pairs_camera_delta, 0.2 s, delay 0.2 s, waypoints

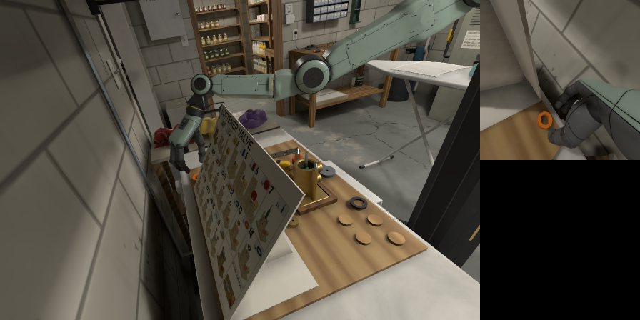R -165 11 760, 13 83 54, -70 46 -54, 49, tips 19 22 149, 31 90 150, 8 90 150, -13 48 80. Base. Camera 476, -13 -83 -55

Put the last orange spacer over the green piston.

position x=+1 y=+4 z=+2 grip=-1 thumb thumb_x=+0 thumb_y=+0 thumb_z=+0 index index_x=+0 index_y=+0 index_z=+0 middle middle_x=+0 middle_y=-1 middle_z=+0 ring ring_x=+0 ring_y=+0 ring_z=-1 | base forward=+0 left=+0 turn_left=+0.0
